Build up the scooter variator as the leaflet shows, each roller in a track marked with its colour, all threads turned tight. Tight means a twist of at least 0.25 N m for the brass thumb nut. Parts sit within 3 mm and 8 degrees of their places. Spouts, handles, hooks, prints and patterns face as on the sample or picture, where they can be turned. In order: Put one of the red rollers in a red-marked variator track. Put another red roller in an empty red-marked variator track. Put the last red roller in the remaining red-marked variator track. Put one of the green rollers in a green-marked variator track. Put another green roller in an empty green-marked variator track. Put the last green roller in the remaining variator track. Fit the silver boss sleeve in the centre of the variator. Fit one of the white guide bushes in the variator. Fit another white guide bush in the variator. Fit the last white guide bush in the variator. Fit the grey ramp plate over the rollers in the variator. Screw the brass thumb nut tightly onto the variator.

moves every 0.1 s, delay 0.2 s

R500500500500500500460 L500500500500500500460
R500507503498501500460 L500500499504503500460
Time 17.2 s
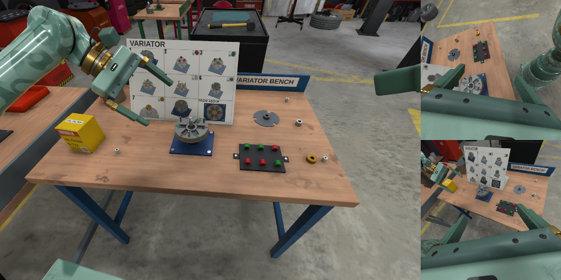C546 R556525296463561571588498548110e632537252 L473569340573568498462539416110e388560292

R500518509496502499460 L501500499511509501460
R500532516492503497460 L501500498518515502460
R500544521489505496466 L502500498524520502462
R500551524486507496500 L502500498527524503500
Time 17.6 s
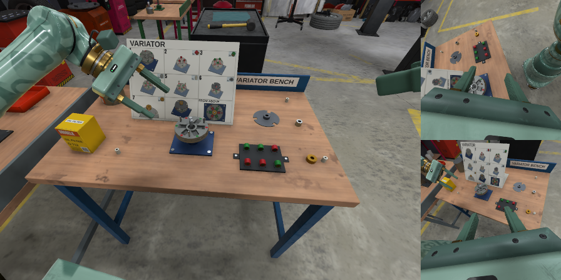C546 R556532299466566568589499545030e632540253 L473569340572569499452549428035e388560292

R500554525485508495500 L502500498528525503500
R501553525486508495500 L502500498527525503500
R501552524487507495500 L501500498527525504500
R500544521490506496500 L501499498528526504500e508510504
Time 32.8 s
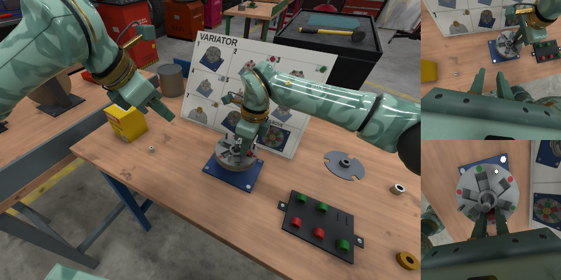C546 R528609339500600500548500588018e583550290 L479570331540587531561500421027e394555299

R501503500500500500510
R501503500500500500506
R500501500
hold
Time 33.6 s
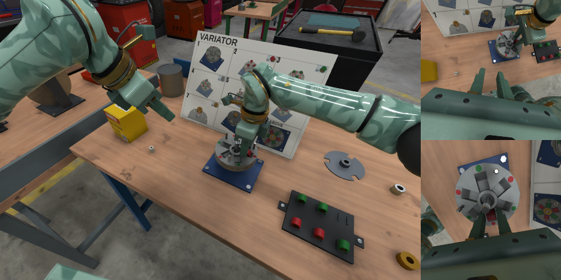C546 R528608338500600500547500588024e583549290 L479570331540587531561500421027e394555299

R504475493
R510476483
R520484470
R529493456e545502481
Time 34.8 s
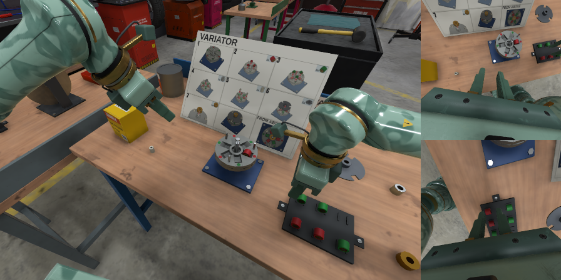C546 R556607299499600501548500588024e623552264 L479570331540587530561500421027e394555299

R505523491
R502510497
hold
R500500499
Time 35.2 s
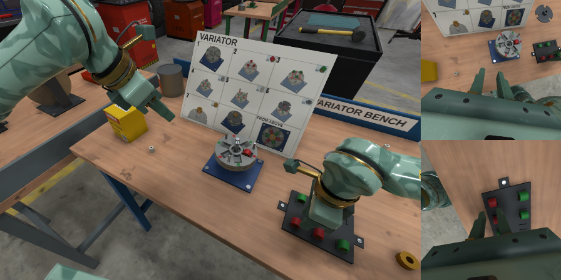C546 R561619291500600500548500588024e626557259 L478570331540587530561500421027e394555299

hold
hold
hold
R500510504500499500500
R499519508500498500500
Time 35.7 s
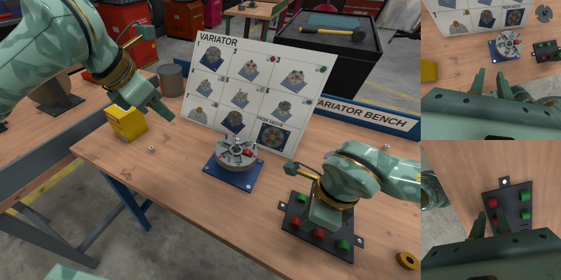C546 R561620291500600500548500588024e626557259 L479570331540587530561500421027e394555299

R499521506
R500517502
R500510500
R500503499
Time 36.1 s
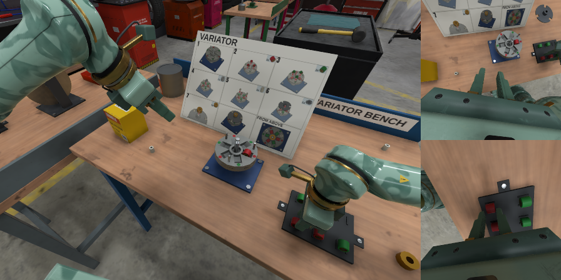C546 R560627293500600500547500588024e624561260 L479570331540587530561500421027e394555299

hold
hold
hold
hold
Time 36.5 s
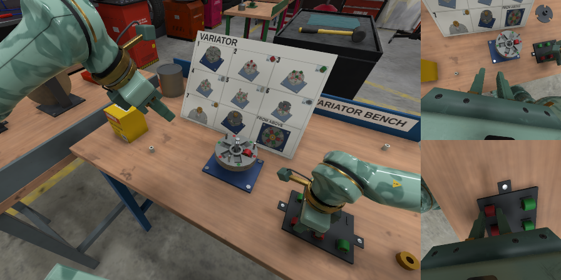C546 R560628293500600500547500588024e624561260 L479570331540587530561500421027e394555299

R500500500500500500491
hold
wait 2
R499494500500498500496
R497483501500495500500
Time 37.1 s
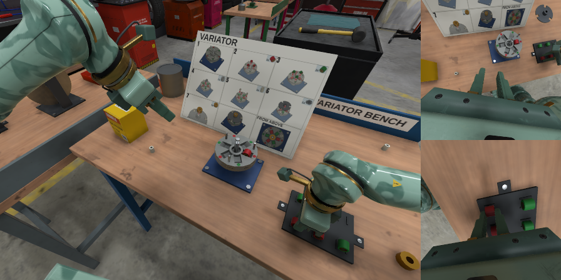C546 R560628293500600500547500588019e624561260 L479570331540587531561500421027e394555299

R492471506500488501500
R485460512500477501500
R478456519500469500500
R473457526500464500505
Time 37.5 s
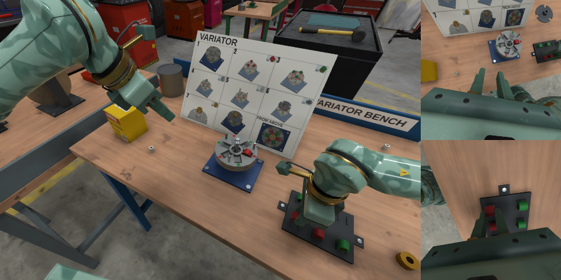C546 R557617296499600500530500595019e623555264 L478570331539587531561500421027e394555299

R469463531500462501500
R466468535500461501500
R464474539501464501500
R462479542501470501500
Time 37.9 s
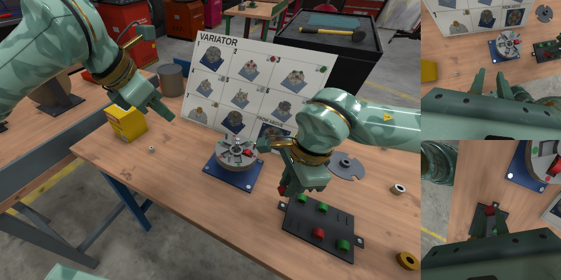C546 R544602308500600499477501597018e610542277 L479570331539587531561500421027e394555299

R460485545501479501500e450490527
R459491546501490500500e448496523
R461499544502497500500
R464507539
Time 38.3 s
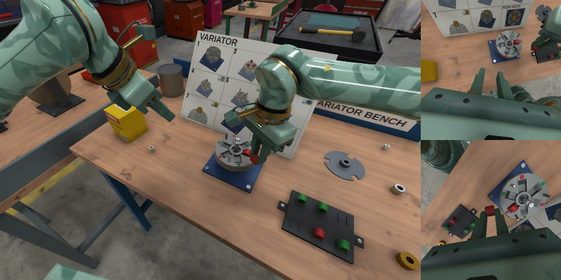C546 R528595326500600498448502585018e590537288 L479570331539587531561500421027e394555299

R473516528
R485522515
R495520505
R500511501
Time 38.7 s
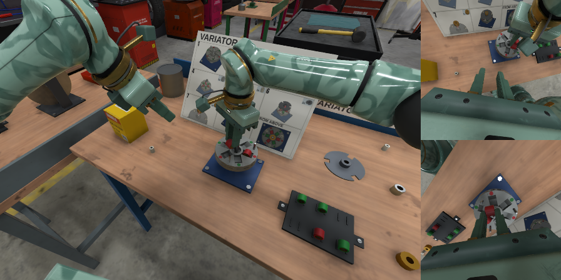C546 R516600337501600499447501585018e573540292 L479570331540587530561500421027e394555299

R501503499
hold
hold
hold
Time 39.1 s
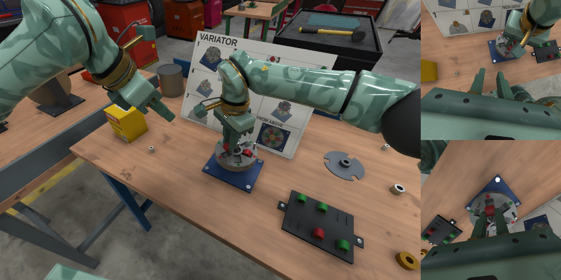C546 R516603338500600500447500585018e573542292 L479570331540587530561500421027e394555299

R500506500
R500512499
R500514499
R500510499500500501500
R500508499
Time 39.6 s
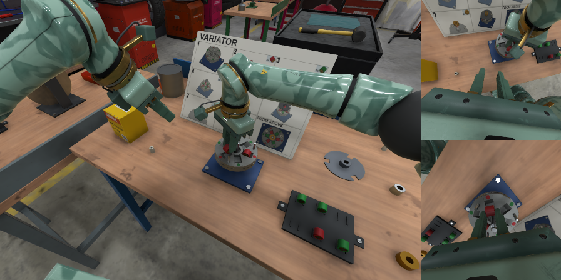C546 R516606338500600500447500585018e573544292 L479570331540587530561500421027e394555299

R500507500
R500504500
hold
hold
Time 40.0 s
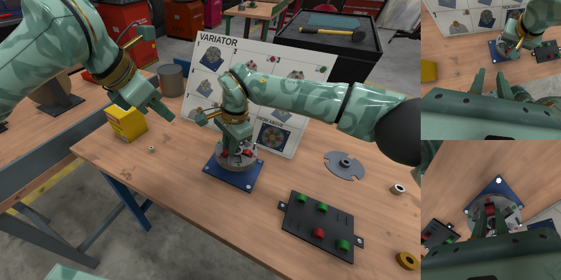C546 R516610338499600500447500585018e573546292 L479570331540587530561500421027e394555299

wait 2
R500500500500500500510
R500500500500500500506
R500500499
hold
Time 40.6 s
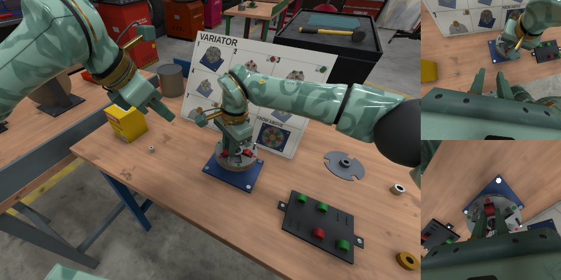C546 R516610338499600500447500585028e573546292 L479570331540587530561500421027e394555299

R501498499
R500491500
R500482499
R503472496500503500500
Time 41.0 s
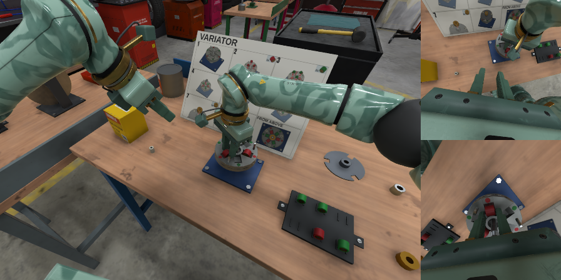C546 R516610338499600500447500585024e573545292 L479570331540587530561500421027e394555299

R509466491500507500500
R522468479499512500500e532484493
R535476466499516499500e548492487
R545486458499520499500e558497480
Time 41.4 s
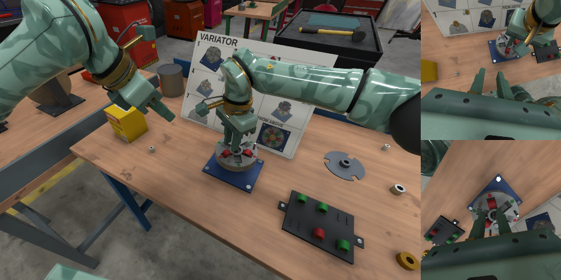C546 R518598335499600500453499588024e580538291 L479570331540587530561500421027e394555299

R548494454499523499500
R548502452499525500500
R548508452499525500500
R547512454498525499500
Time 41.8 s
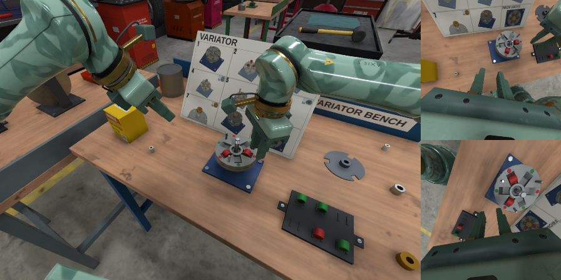C546 R537593319500600501481499598024e604538281 L479570331540587530561500421027e394555299

R546517454498525499500
R545522455498524499500
R543528457499523499500
R539536461499522500500
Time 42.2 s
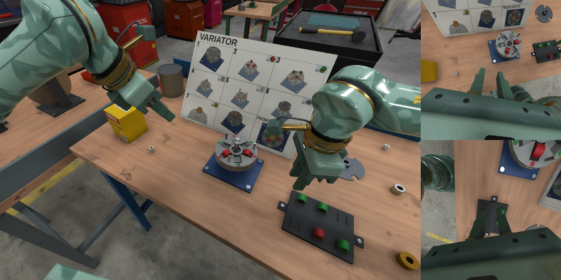C546 R556598300499600501517500599024e624544264 L479570331540587530561500421027e394555299

R532541467499519500500
R521539478499513499500
R511532489499507499500
R503518496
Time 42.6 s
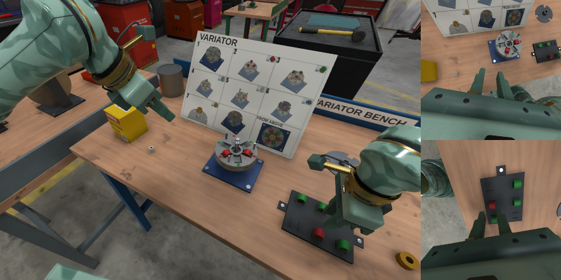C546 R571613286499600500544500590024e634552247 L478570331540587530561500421027e394555299

hold
hold
hold
hold
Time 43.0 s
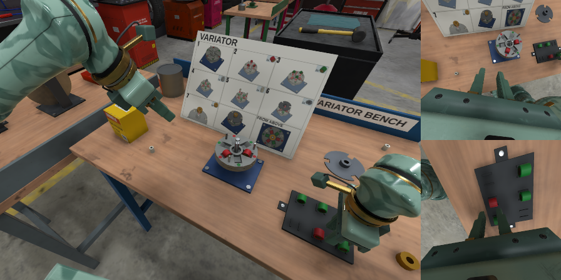C546 R573620284500600499548501588024e634554245 L479570331540587531561500421027e394555299

R501510505500499500500
R501520509
R500522507
R500517503501499500500
R500509500
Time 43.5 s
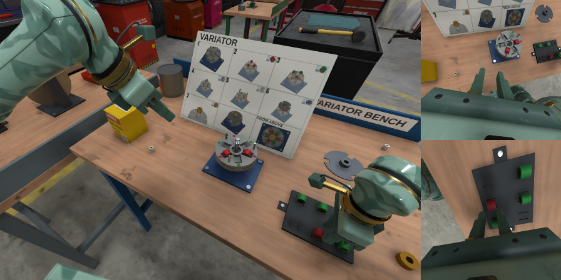C546 R573625287500600499547501588024e633557247 L479570331540587530561500421027e394555299

hold
hold
hold
hold
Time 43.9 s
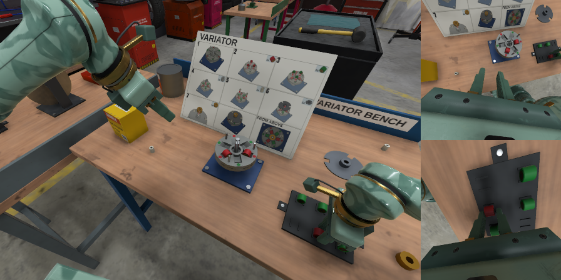C546 R573629287500600500546500589024e633558247 L479570331540587531561500421027e394555299

R500500499500500500491
hold
hold
hold
R500497500500501500496
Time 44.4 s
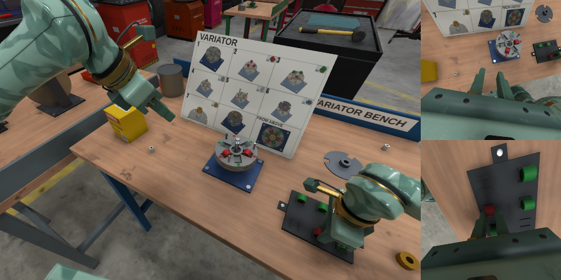C546 R573629287500600500546500589019e633558247 L479570331540587530561500421027e394555299

R500487500500502500500
R498473502500505500500
R494457507500510500500
R488446514500514500500
R480444524499518500500
